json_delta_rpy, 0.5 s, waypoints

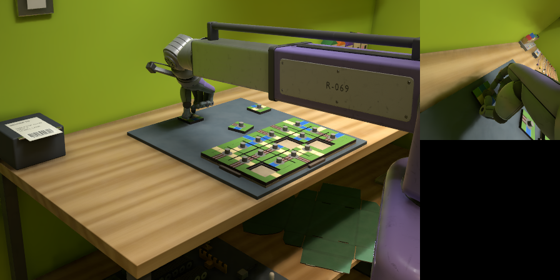R 652 -511 20, 0 0 -100, -3 -100 0, 5, tips 18 31 104, 18 65 105, 7 36 86, -9 32 78, -19 32 70. Camera 172 699 517, 30 -87 -40, -94 -35 4

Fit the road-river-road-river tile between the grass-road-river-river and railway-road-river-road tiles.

{"arm": {"position": {"x": 0.0, "y": 0.1, "z": -7.8}, "grip": 0.00, "thumb": {"thumb_x": -0.1, "thumb_y": 5.8, "thumb_z": 0.0}, "index": {"index_x": 1.0, "index_y": -7.6, "index_z": -1.2}, "middle": {"middle_x": -0.9, "middle_y": -0.2, "middle_z": 0.0}, "ring": {"ring_x": -0.1, "ring_y": -0.2, "ring_z": -0.5}, "little": {"little_x": 0.5, "little_y": 0.3, "little_z": 0.6}}}
